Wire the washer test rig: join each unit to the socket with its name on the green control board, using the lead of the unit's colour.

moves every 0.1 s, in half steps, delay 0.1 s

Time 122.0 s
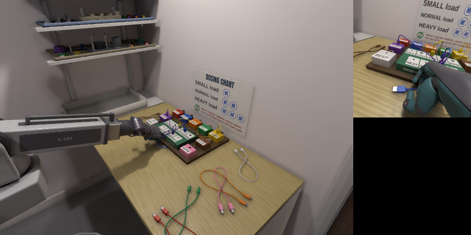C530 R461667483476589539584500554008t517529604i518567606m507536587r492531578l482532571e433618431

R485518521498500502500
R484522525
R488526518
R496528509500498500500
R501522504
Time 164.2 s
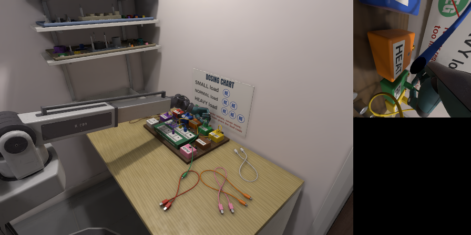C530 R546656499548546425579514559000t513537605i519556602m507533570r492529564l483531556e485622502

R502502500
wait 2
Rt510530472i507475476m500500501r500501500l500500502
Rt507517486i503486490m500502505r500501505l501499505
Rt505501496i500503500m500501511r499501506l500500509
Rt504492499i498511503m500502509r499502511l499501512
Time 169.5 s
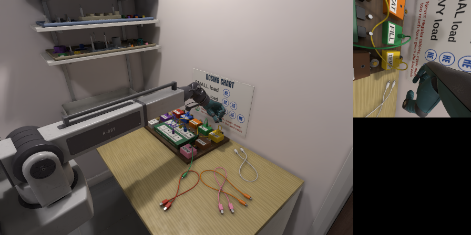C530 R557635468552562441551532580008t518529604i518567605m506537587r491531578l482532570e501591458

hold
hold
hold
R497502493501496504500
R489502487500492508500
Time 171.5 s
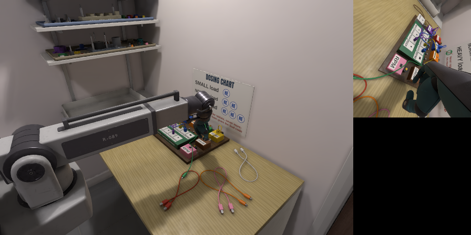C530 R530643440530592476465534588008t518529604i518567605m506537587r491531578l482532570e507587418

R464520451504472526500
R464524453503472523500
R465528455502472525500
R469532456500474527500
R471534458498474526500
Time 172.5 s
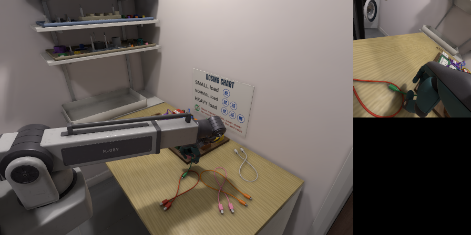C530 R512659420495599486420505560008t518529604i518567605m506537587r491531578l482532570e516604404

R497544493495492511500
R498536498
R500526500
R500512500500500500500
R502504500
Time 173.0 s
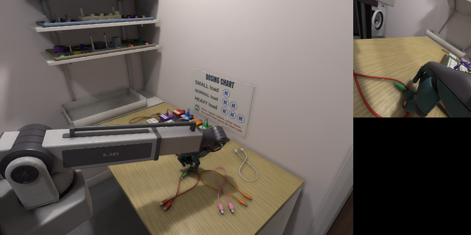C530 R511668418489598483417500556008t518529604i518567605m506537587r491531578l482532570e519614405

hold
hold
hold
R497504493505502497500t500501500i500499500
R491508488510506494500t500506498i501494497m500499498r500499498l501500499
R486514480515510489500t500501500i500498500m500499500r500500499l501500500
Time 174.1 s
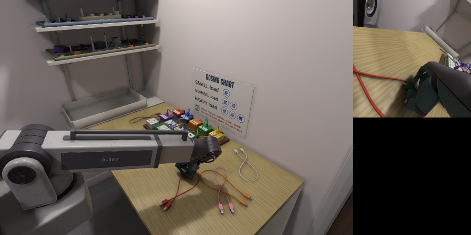C530 R508673414498600497421500562004t518532604i518564605m506537586r491531579l482532570e511617393

R509506496r500500499
R509506496
R505508497
R502506498
hold
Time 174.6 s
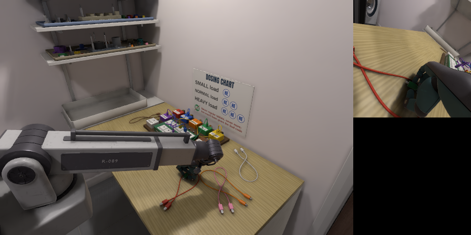C530 R510675412498600497421500562005t518531604i518565604m506537587r492531578l482532570e512619392

Rt500502500i500499500
R502502500t500505500i500496500
hold
Ri501496500
R502502500i501495499
Rt500501498i501496498m500499500
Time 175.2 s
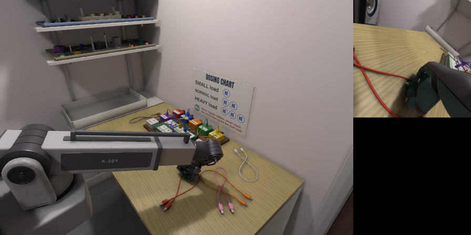C530 R510675412498600497421500562000t518535604i519562605m506537587r492531578l482532570e512619392

Rt501510493i502488493m500498496r500499496l501500498
Rt502519488i504481487l501499496
Rt502521487i504480486m500498496r500499496l502499496
R502496500t503520487m500498496r500499496l502499496
R502492500t503521486m500498496r500499496l502500496
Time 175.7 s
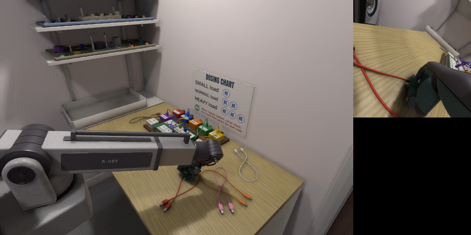C530 R510675412498600497421500562000t517536603i519558603m506534583r492530575l483531566e512619392

R500486500i504481486m500499496r500499496l501499496
R500478500m500499496r500499496l501499496
R500468502m500499496r500499496l500499496
R502464502m500499496r500499496
R502468500m500499496r500499496
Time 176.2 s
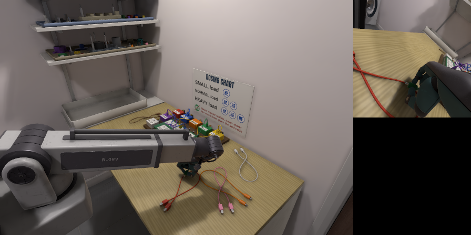C530 R510669412498600497421500562000t517537604i519559604m507532576r492529570l484530560e512615392

R502478500m500499496r500499496l500501499
R502488500
Rm500500497r500500497l500501499
hold
hold
hold
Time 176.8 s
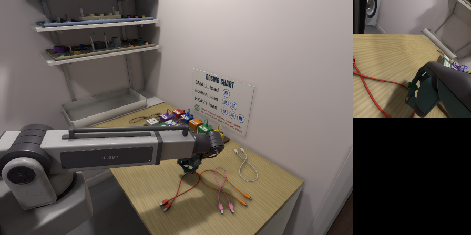C530 R510665412498600497421500562000t517537604i519559604m507532571r492528565l483531557e512611392

Rm500501499r500501498
R500500502
hold
R502502502
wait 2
R500488508500504498500t504524482i505478481r499500498
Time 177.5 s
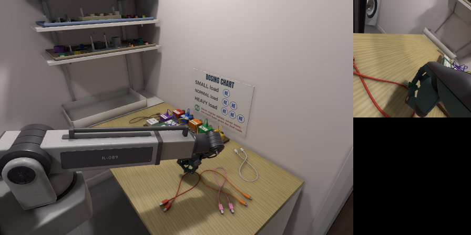C530 R510666412498600497421500562000t517537604i519559604m507533570r492529565l483531557e512611392

R502472517499508496500t505529475i507474474
R503450531500512490500t505530474i507473473
R504432544501516486500t506531473i508473472
R504420552502520484500t506530473
R504416556502522484500
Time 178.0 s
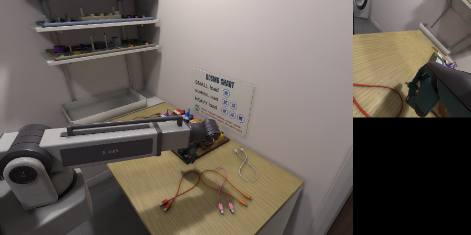C530 R511654420505600497428506569000t517538603i519559603m507533570r492528564l483531557e508602395

R505418559502524482500i508472472
R505418561503526480500
R504420563505526479500
R506420565505526479500
R507422567503526478500
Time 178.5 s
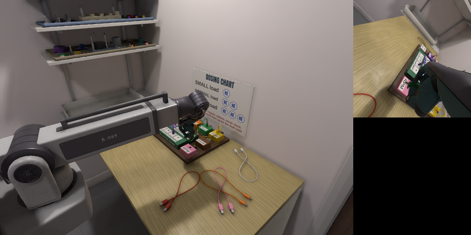C530 R512632435522597495447516584000t517538603i519559603m507533570r492528564l483531557e498582404

R506426571501526480500
R506432571500526482500
R508438572502526482500
R508448572503526480500
R506454571501528478500
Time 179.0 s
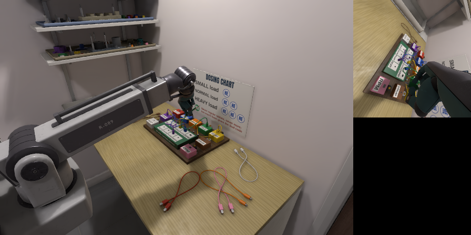C530 R515613453537592489472523593000t517538603i519559603m507533570r492528564l483531557e489566418

R506462571501528478500
R506470571503526478500
R507478569503526478500
R509486570501526478500
R508496572501526478500
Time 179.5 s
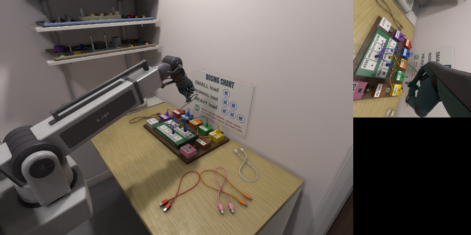C530 R517604472550584478501524597000t517538603i519559603m507533570r492528564l483531557e480560436

R508504572501526478500
R506514571501528478500
R508522572501528478500
R508532572501526478500
R505540569501526478500
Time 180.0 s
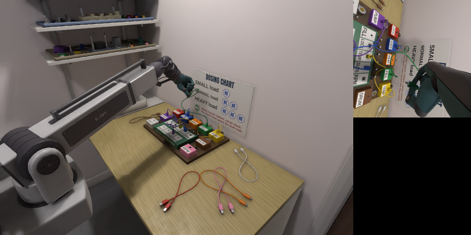C530 R519606490558573465530521593000t517538603i519559603m507533570r492528564l483531557e472565459

R496548563501526478500
R485550556501526478500
R467552544503528478500
R453552534503528478500
R442552530501526478500
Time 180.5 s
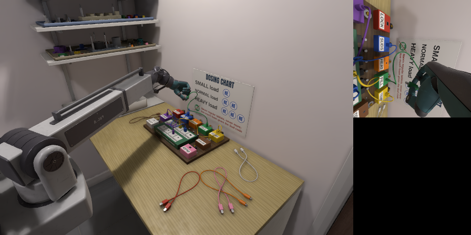C530 R515618504561562451555511583000t517538603i519559603m507533570r492528564l483531557e462581481

R438552527501526480500
R436552526501528480500
R438554527501528480500
R443558524500526482500
R454562520502520484500
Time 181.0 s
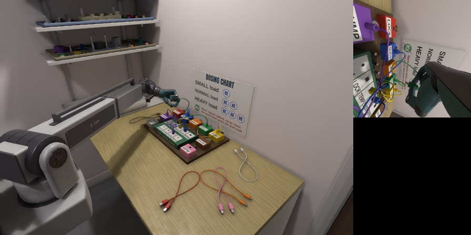C530 R498632512558551436574498567000t517538603i519559603m507533570r492528564l483531557e444600498

R470572514500514490500
R484576507499508496500
R496568501
R500554500
R502538498
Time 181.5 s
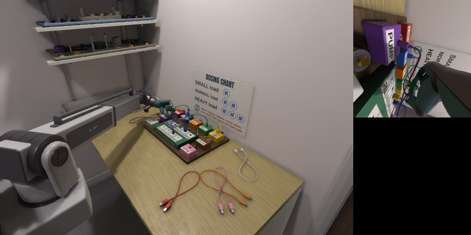C530 R492650514556546431580493560000t517538603i519559603m507533570r492528564l483531557e437619507

R502522498
hold
hold
R502500500
hold
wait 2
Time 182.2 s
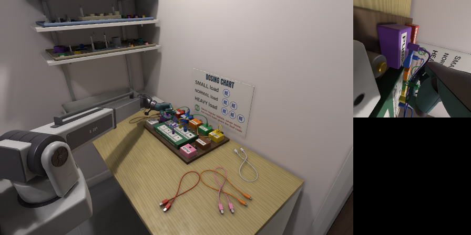C530 R492654514556547431580493560000t517538603i519559603m507533570r492528564l483531557e437624507

hold
hold
R503498497
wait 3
R500502498
R500506498
R500508498
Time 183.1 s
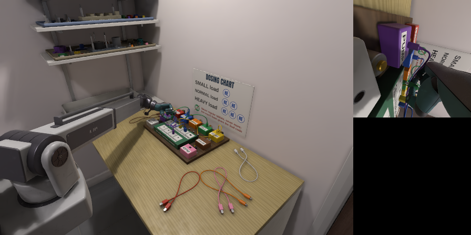C530 R492654514556547431580493560000t517538603i519559603m507533570r492528564l483531557e437624506

R500510498
R500510498
R500512500500502502500
R502512500
R502510500500500500500
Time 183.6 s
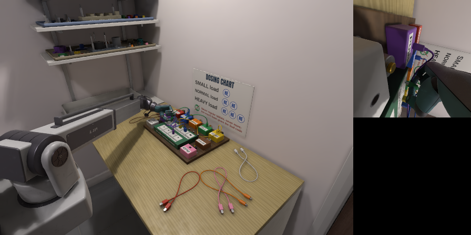C530 R492657514555547431580494559000t517538603i519559603m507533570r492528564l483531557e437626506

R500508502
R497506503
hold
hold
hold
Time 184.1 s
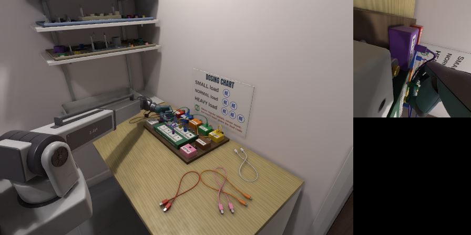C530 R491658514555547431580493559000t517539603i519560603m507533570r492528564l483531557e437627507

R497506503
R497508505
R494510507
R494512507
R497516505
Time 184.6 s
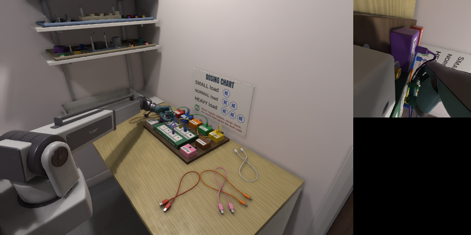C530 R491658515555547431580493559000t516539603i519560603m507533570r492528564l483531557e437628508

R499518504
R500518502
R500518502
R500514500
R500508500
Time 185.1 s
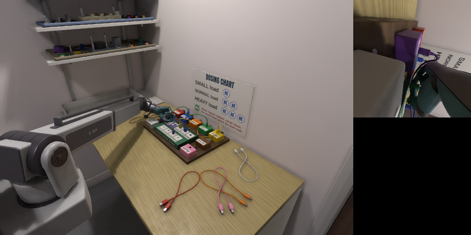C530 R491660515555547431580492559000t513539603i519560602m507533570r492528564l483531557e436629508

R500504500
R500500500
hold
hold
hold
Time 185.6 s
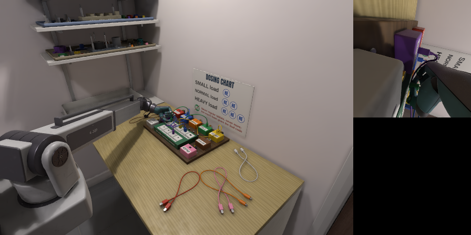C530 R491660515555547431580493559000t514539603i519560602m507533570r492528564l483531557e436629508

Rt508527477i507474478m500500501r500501500l500500502
Rt505515489i503484491m500501507r500501505l501499505
Rt504497498i500500501m500502513r500501506l500500509
Rt503490502i499507503m500503514r499502511l500502512
Rt503489502i498507502
Rt501490503i498507502r499502506
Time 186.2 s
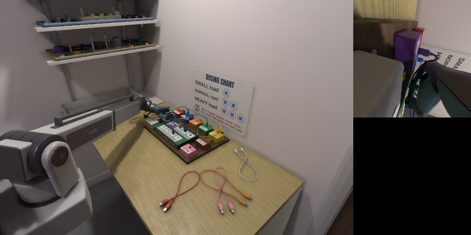C530 R490660515555547431580493559000t517533604i519563604m507535583r492530574l482531566e436629508

Rt500497500i498505501m499501503
Rt500500499i499503501r500500501l500500502
R502500502
R499496504t500501499m500501502
R492490508m500501502
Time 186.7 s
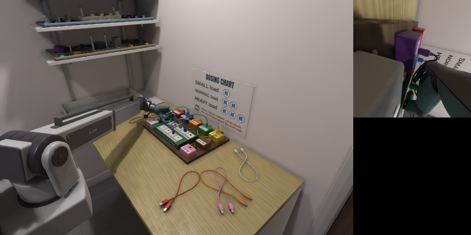C530 R490660515555547431580493559009t518528604i517569606m506536586r491532579l482532570e436629508

R484484515i500499500m500501500
R475478519
R465468519m500500499
R459460517i500499499
R456458514
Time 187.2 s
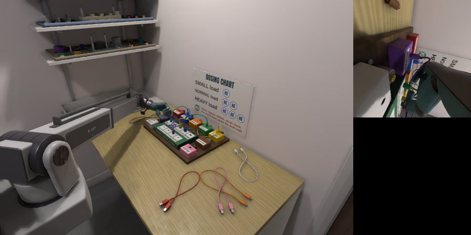C530 R484654519555547431580493559009t517529604i517568606m506537587r491531579l482532570e431625511

R461464509i500498499
R474474504i500499500
R487484501
hold
hold
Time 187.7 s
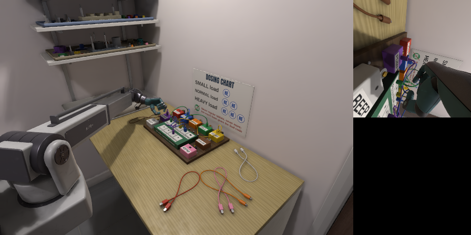C530 R476647521555547431580493560008t517529604i518567605m506536586r491531579l482532570e424618513

R502500500
hold
R502494498
R503482497
R504468484499496504500
R505460468500490510500
R508462446498482516500
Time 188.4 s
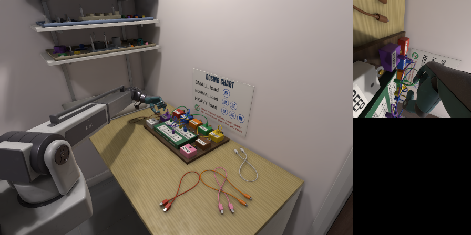C530 R476643520555547431580494560008t517529604i518567605m506536586r491531579l482532570e424614512

R512474429497478520500
R513480419499474522500
R511484414499474524500
R513484415498474526500
R515484417498474526500
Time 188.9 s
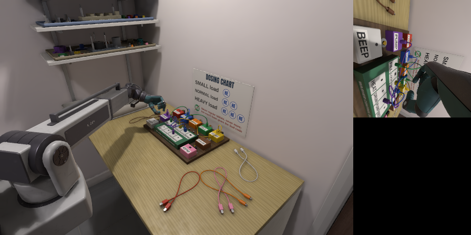C530 R478637502559557442566508575008t517529604i518567605m506536586r491531579l482532570e427601485

R515486417499474524500
R513484417499474524500
R514488419499474524500
R519492426499474524500
R526500438498474526500
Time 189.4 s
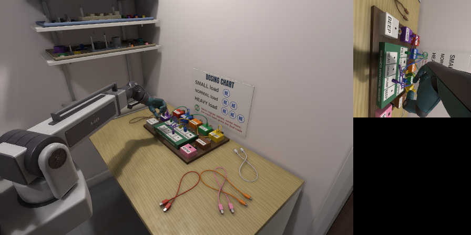C530 R481634481557569456542521588008t517529604i518567605m506536586r491531579l482532570e435590455

R535506453498474526500
R544514459499474524500
R549518458499474524500
R550520454499474524500
R551522446498474526500
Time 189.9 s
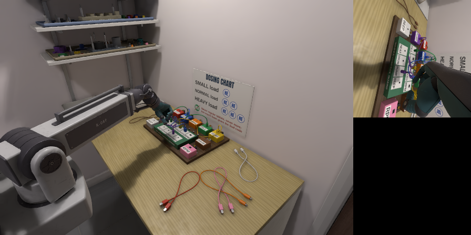C530 R489636468549581468514529595008t517529604i518567605m506536586r491531579l482532570e451586437

R550524435496472526500
R546522426497472524500
R540522417499474524500
R535522410499474524500
R528522404498474526500
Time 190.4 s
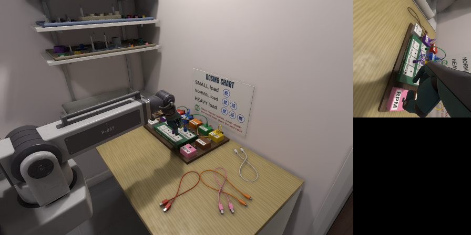C530 R500642451537590478484530594008t517529604i518567605m506536586r491531579l482532570e472588420

R519522398496474526500
R512522394497474524500
R504524392497472524500
R496524392496472526500
R490524393496474526500
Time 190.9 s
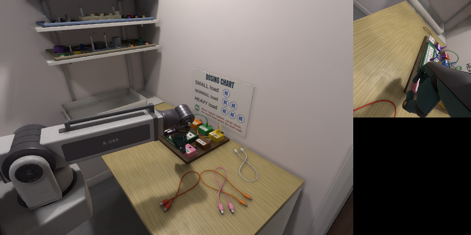C530 R503648424521597484455524586008t517529604i518567605m506536586r491531579l482532570e486592398

R483524394494474525500
R477524396494472525500
R474524400494472525500
R475524404494474525500
R481526412494474525500
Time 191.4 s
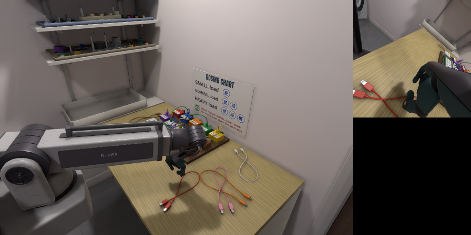C530 R497655396503599487432512572008t517529604i518567605m506536586r491531579l482532570e494599380

R491528422495476523500
R499532440494480517500
R502538464495488511500
R502538482494494507500
R503530495
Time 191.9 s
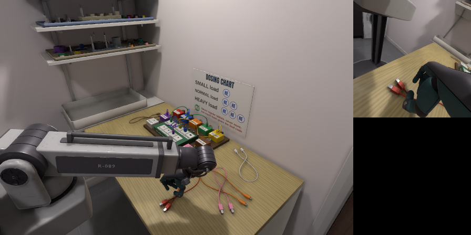C530 R493662379489598485419500558008t517529604i518567605m506536586r491531579l482532570e500609370

R502520500498498500500
hold
hold
hold
hold
